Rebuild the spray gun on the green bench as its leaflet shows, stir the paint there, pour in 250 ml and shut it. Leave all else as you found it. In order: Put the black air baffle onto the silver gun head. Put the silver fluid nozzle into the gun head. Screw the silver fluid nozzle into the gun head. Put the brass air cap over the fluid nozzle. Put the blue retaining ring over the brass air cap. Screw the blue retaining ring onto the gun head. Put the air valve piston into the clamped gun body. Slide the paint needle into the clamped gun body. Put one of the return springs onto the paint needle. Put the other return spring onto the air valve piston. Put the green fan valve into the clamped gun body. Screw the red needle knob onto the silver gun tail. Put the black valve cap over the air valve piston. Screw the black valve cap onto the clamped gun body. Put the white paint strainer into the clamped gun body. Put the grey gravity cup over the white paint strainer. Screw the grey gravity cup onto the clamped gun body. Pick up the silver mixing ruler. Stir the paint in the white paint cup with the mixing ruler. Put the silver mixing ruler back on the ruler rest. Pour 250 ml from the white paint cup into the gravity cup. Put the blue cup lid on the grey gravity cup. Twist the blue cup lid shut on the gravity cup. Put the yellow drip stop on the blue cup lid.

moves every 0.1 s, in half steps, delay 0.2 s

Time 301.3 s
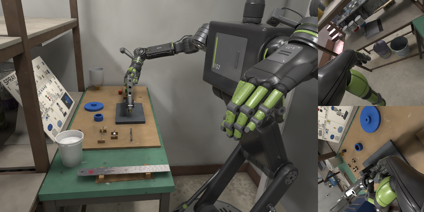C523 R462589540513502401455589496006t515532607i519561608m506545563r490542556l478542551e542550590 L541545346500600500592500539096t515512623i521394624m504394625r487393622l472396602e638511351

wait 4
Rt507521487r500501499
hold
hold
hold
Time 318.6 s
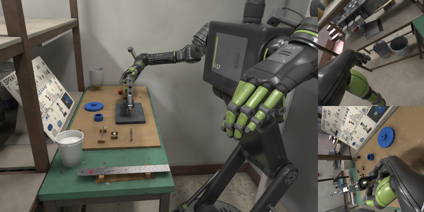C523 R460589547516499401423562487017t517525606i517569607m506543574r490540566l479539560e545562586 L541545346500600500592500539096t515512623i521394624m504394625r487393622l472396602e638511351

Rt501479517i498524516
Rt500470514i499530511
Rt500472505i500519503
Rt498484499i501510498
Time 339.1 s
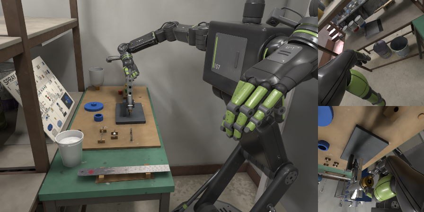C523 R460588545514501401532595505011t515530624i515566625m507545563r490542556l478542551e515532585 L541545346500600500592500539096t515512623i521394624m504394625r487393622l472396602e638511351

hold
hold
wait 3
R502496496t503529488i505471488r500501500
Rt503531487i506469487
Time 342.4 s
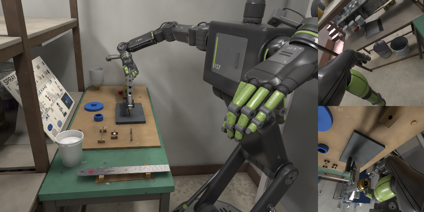C523 R459588552516505401530595509015t515527624i515569625m507545563r490543556l478542551e513532584 L541546346500600500592500539096t515512623i521394624m504394625r487393622l472396602e638511351

R433524500556488521500m500500506l501499506
R433520465559490520500m500499505r500500504
R437514433559490520500r500500502l501499504
R441508411559490520500r500500502l500500502
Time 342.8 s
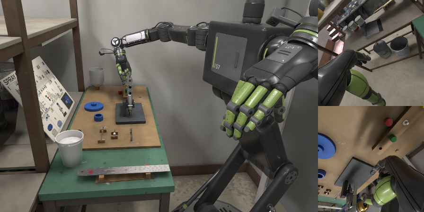C523 R449594562520533408518591537034t515513624i515580625m507545569r490541562l478540555e506532580 L541545347500600500592500539096t515512623i521394624m504394625r487393622l472396602e638511351

R450506393556490521500l500500501e452486465 Le500500500
R458506381555492520500m500500501e438484449
R468508375554492518500e428488433
R476510372552492517500e420492414
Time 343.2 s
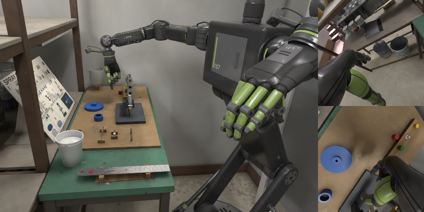C523 R435600545518575436500565576034t515513624i515580625m507543574r490540566l479539559e499530575 L541545346500600500592500539096t515512623i521394624m504394625r487393622l472396602e638511351

R486514375548494515500e421494398
R495516384547494514500e425496385
R500520409540494513500
R505522436532496511500
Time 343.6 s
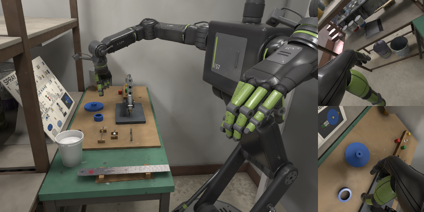C523 R429602522511593466490535593034t515513624i515580625m507543574r490540566l479539559e483528557 L541546346500600500592500539096t515512623i521394624m504394625r487393622l472396602e638511351

R506524470523498507500
R504522493516498504500
hold
R503504504
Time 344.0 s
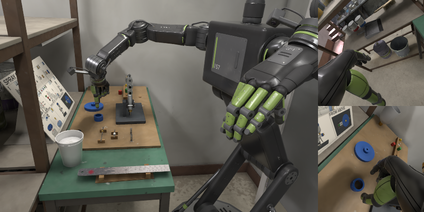C523 R429608505502600495484505599034t515513624i515580625m507543574r490540566l479539559e474530538 L541546346500600501592499539096t515512623i521394624m504394625r487393622l472396602e638511351

hold
hold
hold
hold
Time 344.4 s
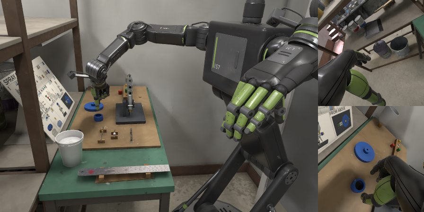C523 R429610505502600499484502599034t515513624i515580625m507543574r490540566l479539559e473531537 L541546346500600501592500539096t515512623i521394624m504394625r487393622l472396602e638511351

R500498504
hold
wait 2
R502512501501500503500
R502526501
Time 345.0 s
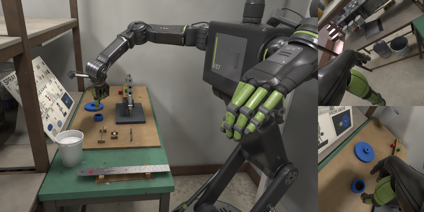C523 R429610505502600498484502599034t515513624i515580625m507543574r490540566l479539559e473531537 L541546346500600501592500539096t515512623i521394624m504394625r487393622l472396602e638511351

R502536501501500503500
R500540500
R502536501
R502530501
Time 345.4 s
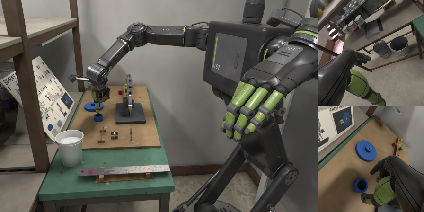C523 R429615505500600499484501599034t515513624i515580625m507543574r490540566l479539559e473533536 L541546346500600501592500539096t515512623i521394624m504394625r487393622l472396602e638511351

R502522501
R502518501
hold
R501502503
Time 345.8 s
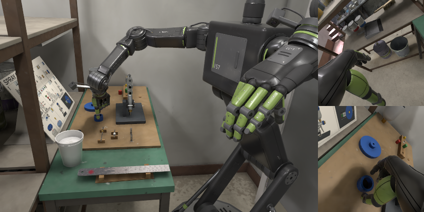C523 R429622505500600499484501599034t515513624i515580625m507543574r490540566l479539559e472537534 L541546346500600501592500539096t515512623i521394624m504394625r487393622l472396602e638511351

hold
hold
Rt500505500i500495500
hold
Rt500505500i500495500
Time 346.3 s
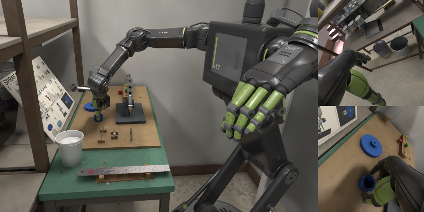C523 R428623505500600499484501599034t515513624i515580625m507543574r490540566l479539559e472538533 L541546346500600501592500539096t515512623i521394624m504394625r487393622l472396602e638511351

Rt500504500i500496500
Ri500496500
Rt500503500i500496500
Rt500502500i500498500
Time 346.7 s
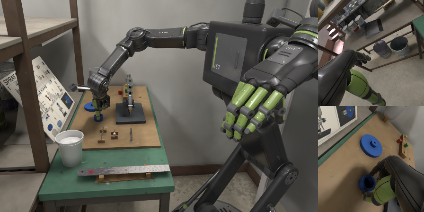C523 R429623505500600499484501599025t515519624i515574625m507543574r490540566l479539559e472538533 L541546346500600501592500539096t515512623i521394624m504394625r487393622l472396602e638511351

Rt501510498i502490498m500500498r500500498l500500498
Rt501518496i502483496m500500497r500500497
Rt501521495i502480495m500500497l501500497
Rt501521496i502479495m500500497r500500497
Rm500500497r500500497l501501498
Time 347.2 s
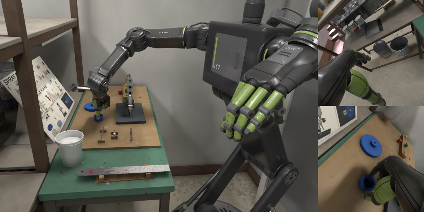C523 R429623505500600499484501599022t515521624i515572625m507543573r490540564l478539558e472538533 L541546346500600501592500539096t515512623i521394624m504394625r487393622l472396602e638511351

R502494501t502521495m500500497l501501498
R502478501m500500497r500500497l500500498
R500458504m500500497l500500498
R496440518495496502500
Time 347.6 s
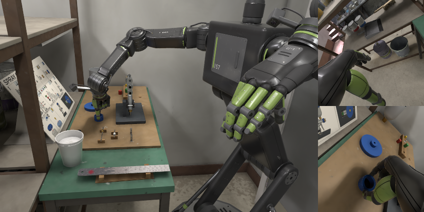C523 R429622505500600499484501599021t515521624i515571625m507544568r490540561l479540555e472537533 L541546346500600501592500539096t515512623i521394624m504394625r487393622l472396602e638511351

R493428537488492501500m500500497r500501498l500501498
R494418562481490502500
R496416581477490502500
R504416591472488502500m500501498r500501499l500501499
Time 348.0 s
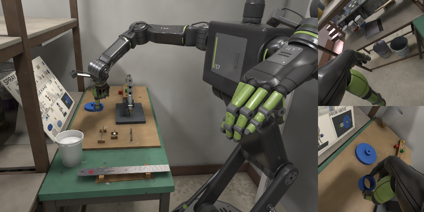C523 R427609510499600494480506598021t515521624i515572625m507544565r490541558l479541552e475531541 L541546346500600501592499539096t515512623i521394624m504394625r487393622l472396602e638511351

R511420595467486504500
R523426598463484506500
R534434599461482507500r499501499
R548444597454482508500
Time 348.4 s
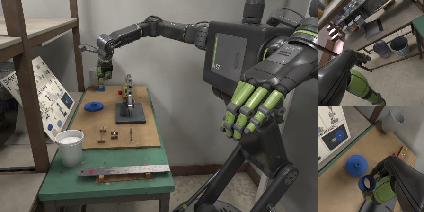C523 R428592529499596472470527592022t515521624i515572625m507545563r490542557l478542551e490525566 L541546346500600501592500539096t515512623i521394624m504394625r487393622l472396602e638511351

R557456593448480510500
R559472583445480511500e631548551
R560486572445480511500e614552532
R556500559445480513500e592552517
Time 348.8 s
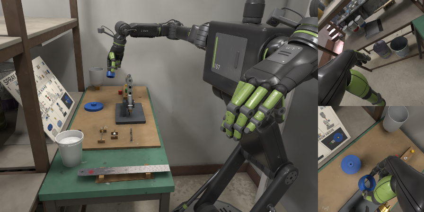C523 R439580548499580440456554572022t515521624i515572625m507545562r489543556l478542551e518531586 L541546346500600501592500539096t515512623i521394624m504394625r487393622l472396602e638511351

R551510550446480514500
R545520540446482514500
R538526532445482513500
R528530520447482512500e502540492
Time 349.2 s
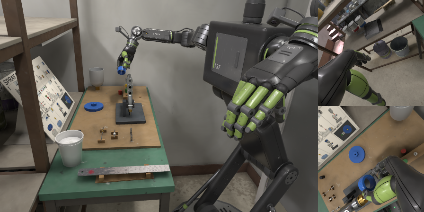C523 R451580559504550413442572538022t515521624i515572625m507545562r489543556l478542551e539542591 L541545346500600500592500539096t515512623i521394624m504394625r487393622l472396602e638511351

R520530510452484512500e485540490
R512524499459486511500e479538488
R506518487467490508500e481530488
R504510478478494505500
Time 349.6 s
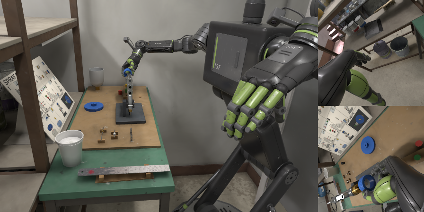C523 R457586563512514402433574502022t515521624i515572625m507545562r489543556l478542551e541550590 L541545346500600500592500539096t515512623i521394624m504394625r487393622l472396602e638511351

R506506474487496503500
R504502482495498502500
R502500492
R499498497500500500500
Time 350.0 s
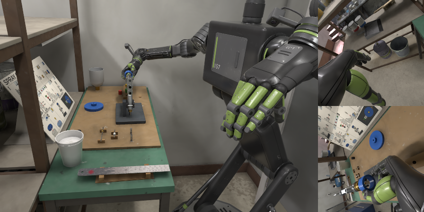C523 R458588558517500401430571488022t515521624i515572625m507545562r489543556l478542551e539555588 L541545346500600500592500539096t515512623i521394624m504394625r487393622l472396602e638511351

R498498499
hold
hold
hold
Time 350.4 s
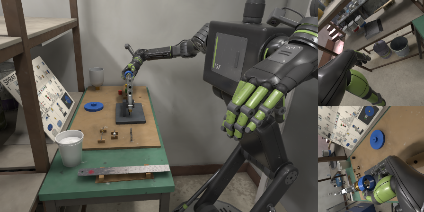C523 R458588558517500401430571488022t515521624i515572625m507545562r489543556l478542551e539556588 L541545346500600500592500539096t515512623i521394624m504394625r487393622l472396602e638511351

R499498497
R500498496
hold
R499498497
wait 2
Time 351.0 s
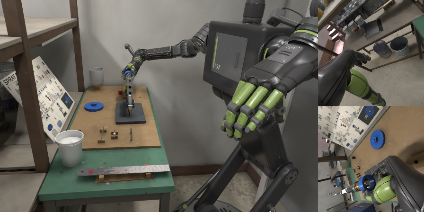C523 R458587558517500401430571488022t515521624i515572625m507545562r489543556l478542551e539556588 L541545346500600500592500539096t515512623i521394624m504394625r487393622l472396602e638511351

R499500497
R501500494
R501500489
R502502487
R502502487
R501502489
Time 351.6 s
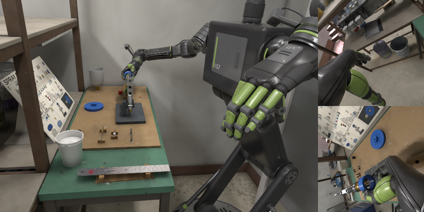C523 R458588557517500401430571488022t515521624i515572625m507545562r489543556l478542551e539556588 L541545346500600500592500539096t515512623i521394624m504394625r487393622l472396602e638511351

R501500489498500499500
R502502487
R502500487
R501500489
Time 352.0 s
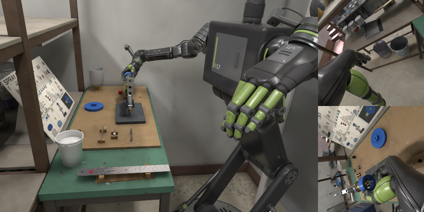C523 R458588555517499401431571488022t515521624i515572625m507545562r489543556l478542551e540556587 L541545346500600500592500539096t515512623i521394624m504394625r487393622l472396602e638511351

R501500489t501520495
R501500489
R502500487
R502498487
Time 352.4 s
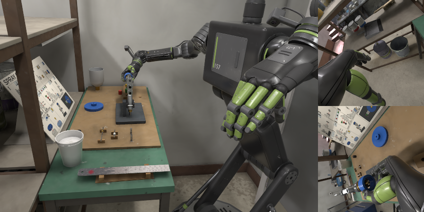C523 R459589553517499401431571487022t515521624i515572625m507545562r489543556l478542551e541557587 L541545346500600500592500539096t515512623i521394624m504394625r487393622l472396602e638511351

R501498489
R501498489
R502498487
R501498489
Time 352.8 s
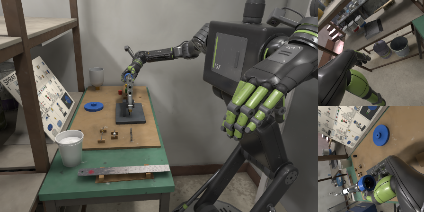C523 R459589550517499401431571487022t515521624i515572625m507545562r489543556l478542551e542557587 L541545346500600500592500539096t515512623i521394624m504394625r487393622l472396602e638511351

R500498491
R501498494
R501498494
hold
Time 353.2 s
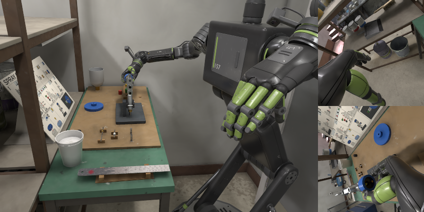C523 R459589548517499401431571487022t515521624i515572625m507545562r489543556l478542551e542557587 L541545346500600500592500539096t515512623i521394624m504394625r487393622l472396602e638511351

R500500496
R500500496
R500498496
R500498496
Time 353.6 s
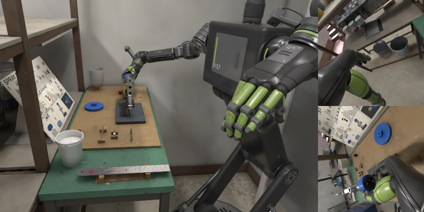C523 R459589547517499401431571487022t515521624i515572625m507545562r489543556l478542551e543557587 L541545346500600500592500539096t515512623i521394624m504394625r487393622l472396602e638511351

R500498496
R501498494
hold
R502500496
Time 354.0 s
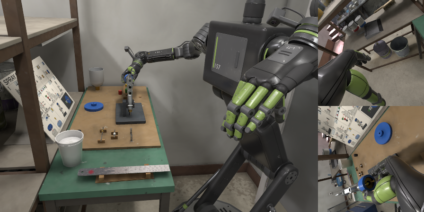C523 R460589546517499401431571487022t515521624i515572625m507545562r489543556l478542551e543557587 L541545346500600500592500539096t515512623i521394624m504394625r487393622l472396602e638511351

R500500496
R500498496
R500498496
R500498496
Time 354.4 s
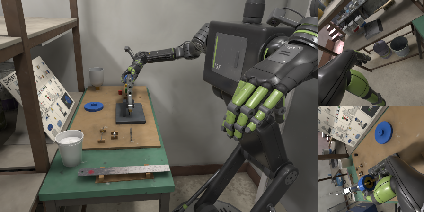C523 R460589546517499401431571487022t515521624i515572625m507545562r489543556l478542551e543557587 L541545346500600500592500539096t515512623i521394624m504394625r487393622l472396602e638511351

R500498496
R500498496
R500498496
R500498496
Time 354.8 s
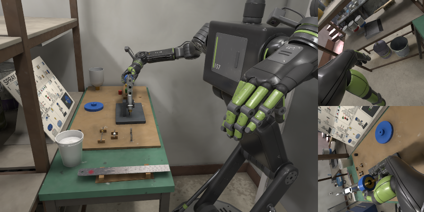C523 R460589545517499401431571487022t515521624i515572625m507545562r489543556l478542551e543557587 L541545346500600500592500539096t515512623i521394624m504394625r487393622l472396602e638511351

R500500496
R500500496
R501498494
hold
